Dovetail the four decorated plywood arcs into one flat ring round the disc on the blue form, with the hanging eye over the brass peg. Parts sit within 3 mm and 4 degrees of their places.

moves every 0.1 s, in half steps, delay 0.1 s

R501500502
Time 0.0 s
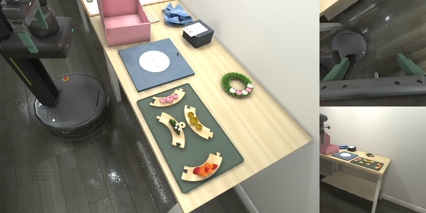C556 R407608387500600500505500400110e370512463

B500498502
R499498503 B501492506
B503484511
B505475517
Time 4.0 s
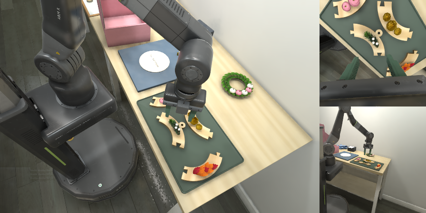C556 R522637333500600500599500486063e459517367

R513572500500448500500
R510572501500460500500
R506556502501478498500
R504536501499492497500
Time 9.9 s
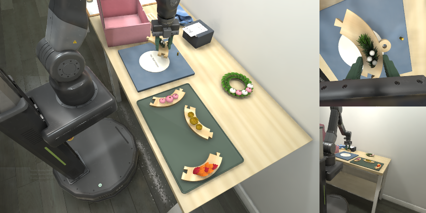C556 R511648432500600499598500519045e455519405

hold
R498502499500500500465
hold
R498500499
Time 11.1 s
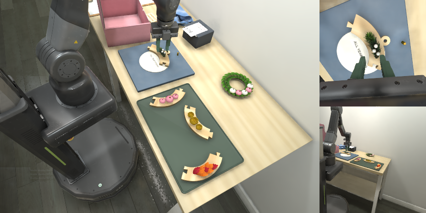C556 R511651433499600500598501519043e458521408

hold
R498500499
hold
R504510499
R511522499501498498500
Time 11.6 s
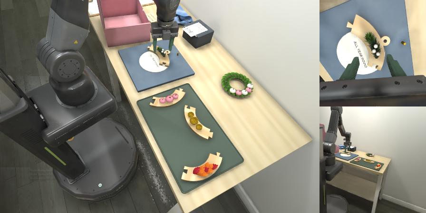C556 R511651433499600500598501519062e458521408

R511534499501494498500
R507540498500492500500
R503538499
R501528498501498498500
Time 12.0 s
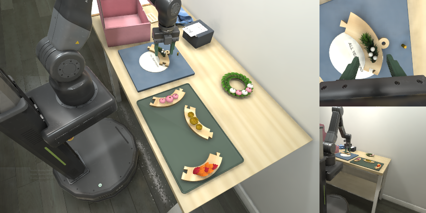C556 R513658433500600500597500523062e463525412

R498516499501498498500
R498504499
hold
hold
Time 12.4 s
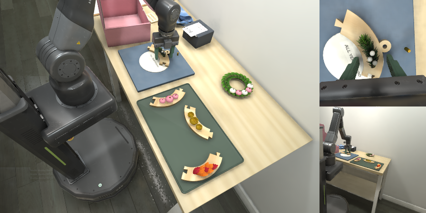C556 R513662433500600500597500524062e466527414

hold
hold
R499498497
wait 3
R499500497500500500460
R499500497500500500460
R498498499500500500460
R498498499500500500460
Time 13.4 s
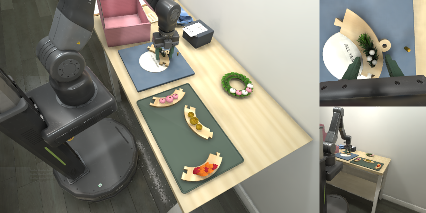C556 R513663433500600500597500524047e466527414

R498498499500500500490
R498498499500500500490
R500494500502500501490
R501482498
R507476498500502500500
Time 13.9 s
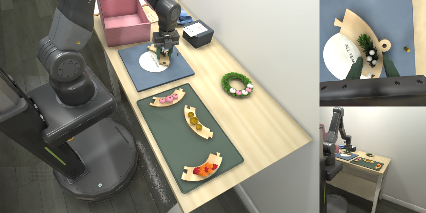C556 R514662433500600500597500524045e466527414

R524478497500504500500
R540486499500506500500
R547494499500508500500
R542500499501506498500
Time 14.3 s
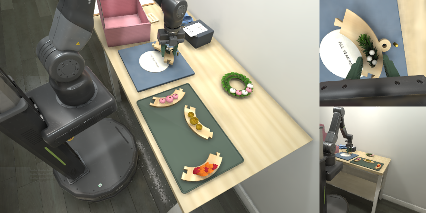C556 R520658433500600500598500521045e466526412

R532502500501504498500
R517500499
R506498500
hold
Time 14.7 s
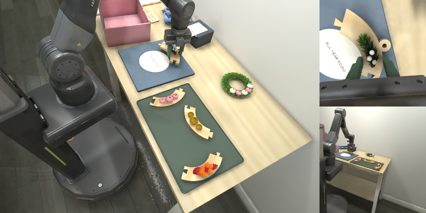C556 R526658433500600500598500518045e470528412

hold
R497500497
R497502497
R499506497
R498510499
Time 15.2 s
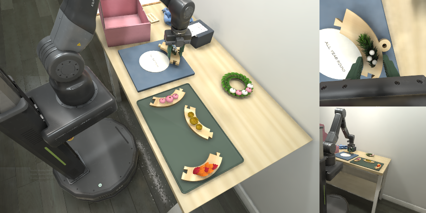C556 R526659432500600500598500518045e471528412

R498512499
R498514499
R498516499
R498514499
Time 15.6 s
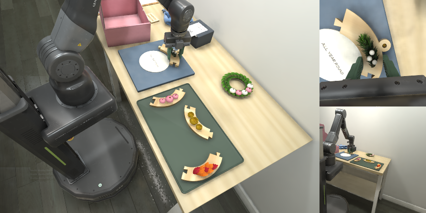C556 R526662433500600500598500518045e472530413

R498508499
hold
hold
R498500499500500500517
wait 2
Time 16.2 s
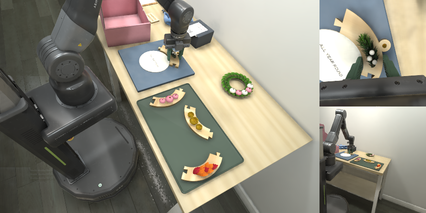C556 R526664433500600500598500518045e473531414

hold
hold
hold
R499490497
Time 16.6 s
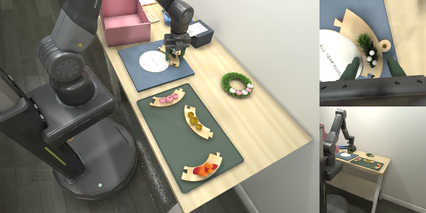C556 R526664433500600500598500518062e473531414

R499472497
R498452487500502500500
R497438465500504500500
R495442439500516500500
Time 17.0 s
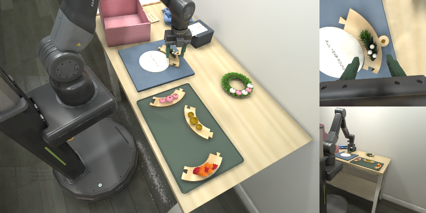C556 R526656431500600500599500517062e470528411

R495460414500538500500
R494480403500554500500
R495490401500560500500
R496496404499562502500
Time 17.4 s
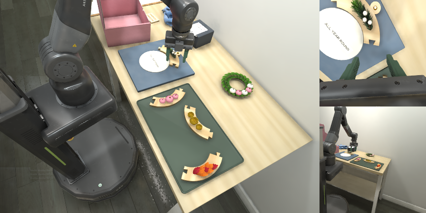C556 R525649412500600501599500486062e465522400

R495498406497564501500
R493502405498564499500
R493506405498562499500
R495512408498554499500
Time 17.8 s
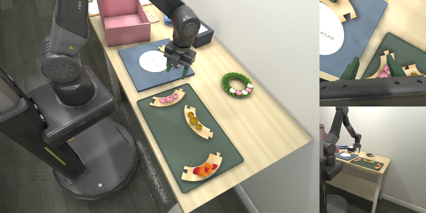C556 R524649391500600501581500442062e464520391

R495522414500542500500
R495528433500526500500
R498528461498510499500
R498520487498502499500
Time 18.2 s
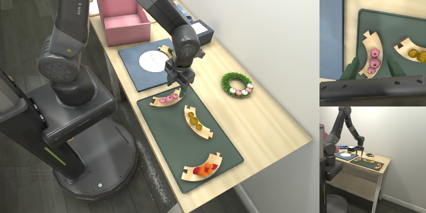C556 R524654374500600501562501422062e468521384

R497508497
hold
hold
R499500502
R499506502
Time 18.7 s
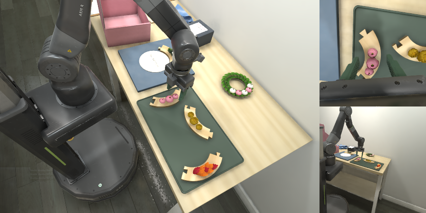C556 R524656373500600500562500422062e471522383

R497516501
R498526499
R498534499
R498534499
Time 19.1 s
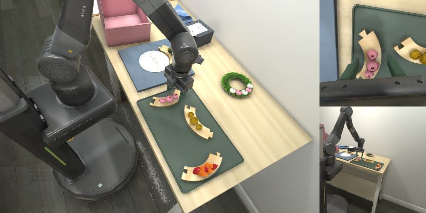C556 R524660373500600500562500422062e474524384

R497526501
R497514501
R498504499
R498500499
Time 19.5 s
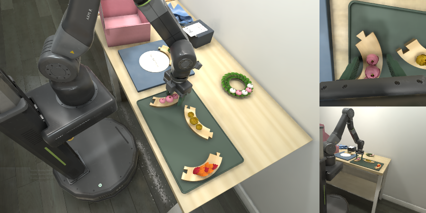C556 R524666374500600500562500422062e479527384

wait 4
R497498501
hold
R497500501
hold
hold
R497498501500500500460
R497498501500500500460
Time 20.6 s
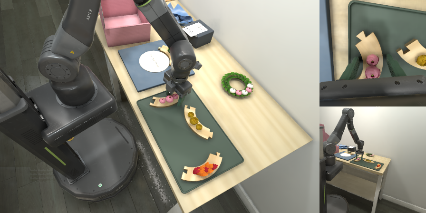C556 R523666374500600500562500422062e479527384

R499498502500500500460
R500498500500500500460
R498500499500500500490
R498498499500500500490
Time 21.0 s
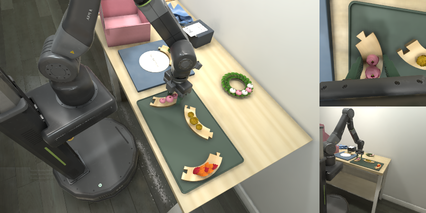C556 R524666374500600500562500422045e479527384

R497496501500500500490
R497482501
R499464504
R504446518
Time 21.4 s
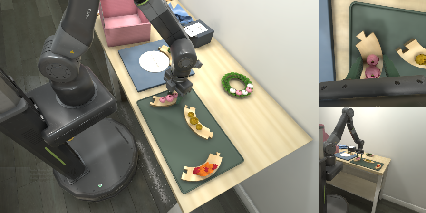C556 R524663374500600500562501422045e478526384

R510440539
R519454570
R528472595
R529488598
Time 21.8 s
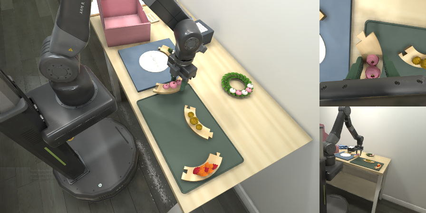C556 R527653385500600500562500422045e470522387

R525494584500500500500
R517498558
R509498537
R503498516
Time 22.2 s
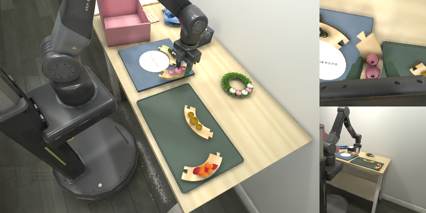C556 R532652401500600499562500422045e471524395

R499498504
hold
hold
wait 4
R484500505
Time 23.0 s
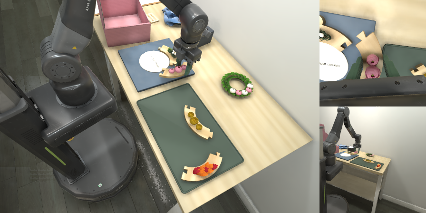C556 R532652403500600500562500422045e471524396

R468502513
R451504520
R441508525
R443520525
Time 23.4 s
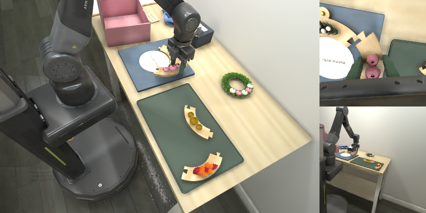C556 R525653406500600500562500422045e468523397

R455530521
R475530511
R491522501
R496512499
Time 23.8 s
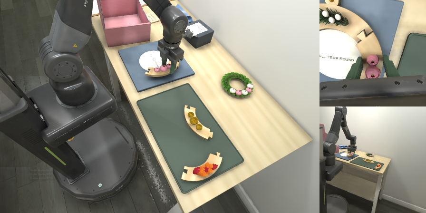C556 R517659409500600500562500422045e466523401

hold
hold
hold
R500500500
hold
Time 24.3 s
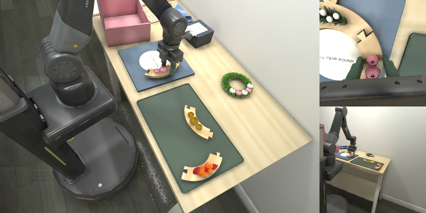C556 R517660409500600500562500422045e468523401

R500504500
R498508499
R498510499
R498510499
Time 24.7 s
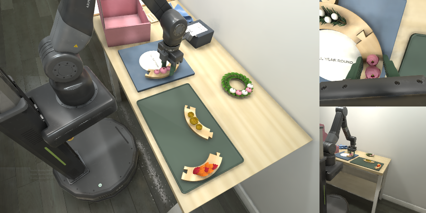C556 R517662409500600500562500422045e469524402

R500510500
R498510499
R498506499
hold
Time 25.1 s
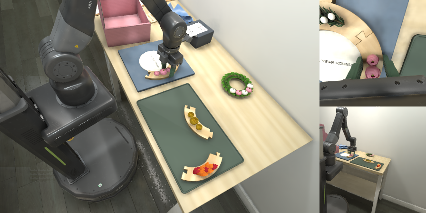C556 R517664409500600500562500422045e471525403

hold
R498502499500500500517
hold
hold
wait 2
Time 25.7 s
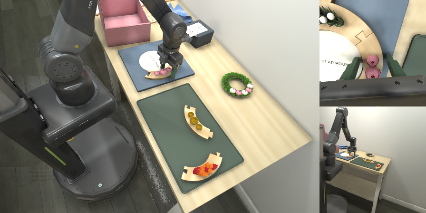C556 R517664409500600500562500422062e471526403

hold
R498488499
R498468499
R501440490
R506414475
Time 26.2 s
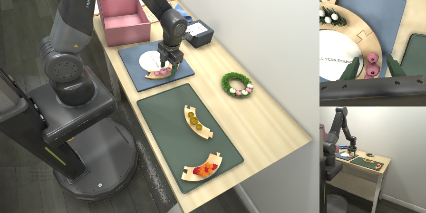C556 R517659409500600500562500422062e469524402

R514412446
R523428411
R533452387
R536472377500502500500
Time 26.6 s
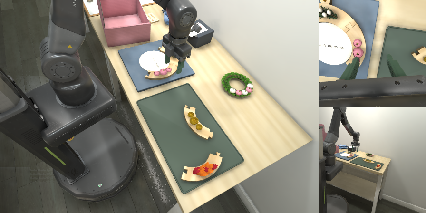C556 R523642391500600501562501422062e458517388

R537486375
R536496373498502499500
R536500371
R538500371498502499500
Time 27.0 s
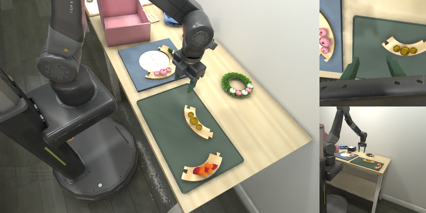C556 R530640367500600501561501421062e462518381

R538500371
R536502373498502499500
R536504373
R536506373
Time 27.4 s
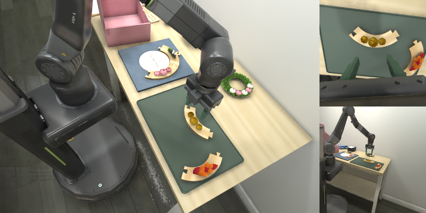C556 R538640339500600501560501420062e471522369

R536512373498502499500
R537522375
R532540389
R526560409
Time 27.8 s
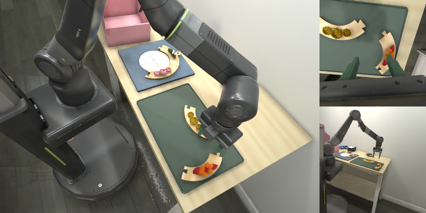C556 R547643312500600501559501420062e481530356

R516564440498502499500
R507552471
R503532492498500499500
hold
